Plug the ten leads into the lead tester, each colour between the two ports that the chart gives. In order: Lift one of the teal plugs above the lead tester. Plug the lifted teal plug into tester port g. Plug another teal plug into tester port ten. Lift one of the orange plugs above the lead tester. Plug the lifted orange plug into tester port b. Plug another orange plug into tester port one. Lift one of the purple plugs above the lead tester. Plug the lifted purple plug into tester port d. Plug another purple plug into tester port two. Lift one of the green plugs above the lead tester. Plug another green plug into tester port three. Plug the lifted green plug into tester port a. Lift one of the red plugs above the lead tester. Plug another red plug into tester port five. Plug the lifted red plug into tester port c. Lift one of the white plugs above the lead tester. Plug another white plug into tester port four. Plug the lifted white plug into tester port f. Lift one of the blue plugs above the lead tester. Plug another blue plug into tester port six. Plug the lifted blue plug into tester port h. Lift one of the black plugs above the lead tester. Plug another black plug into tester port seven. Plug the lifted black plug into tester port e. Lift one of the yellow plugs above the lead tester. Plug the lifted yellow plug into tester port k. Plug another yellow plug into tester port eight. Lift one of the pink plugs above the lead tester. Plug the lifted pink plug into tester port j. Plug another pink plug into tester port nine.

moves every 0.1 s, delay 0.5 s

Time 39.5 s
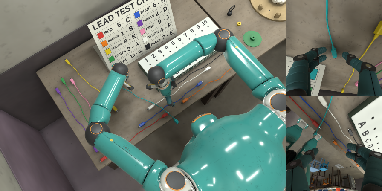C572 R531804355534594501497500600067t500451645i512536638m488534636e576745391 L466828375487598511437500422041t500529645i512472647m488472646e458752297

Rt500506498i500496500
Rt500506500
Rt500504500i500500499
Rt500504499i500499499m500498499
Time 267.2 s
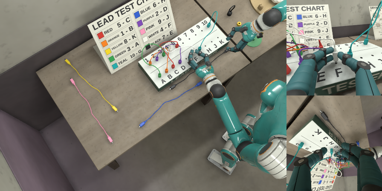C572 R602801419450587497507500400036t500473645i512526646m488526647e697736452 L561815413459510591591512540008t500516644i512491646m488492647e616822293

L500503500
L500504501
L500504501
L500504500
L500505500t500489496i500508497m500509496
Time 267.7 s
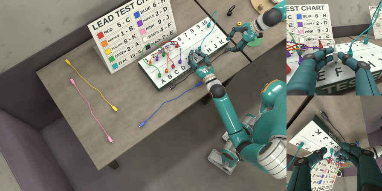C572 R602801419450587497507500400036t500473645i512526646m488526647e697736452 L561815412459510591591512540008t500516644i512491646m488492647e616822293

L500506500t500488495i500509496m500510496
L500507500t500487494i500511496m500511495
L500508500
L500508500i500511495
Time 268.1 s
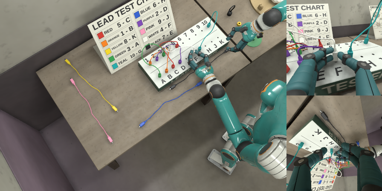C572 R602801419450587497507500400036t500473645i512526646m488526647e697736452 L561816413459510591591512540008t500516644i512491646m488491647e616822293

L500509500
L500510500
hold
hold
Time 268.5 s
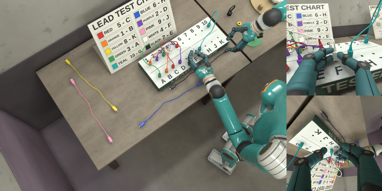C572 R602801419450587497507500400036t500473645i512526646m488526647e697736452 L561817413459509591591512540008t500515644i512490646m488491647e616822293

hold
L500508500
L500509500
hold
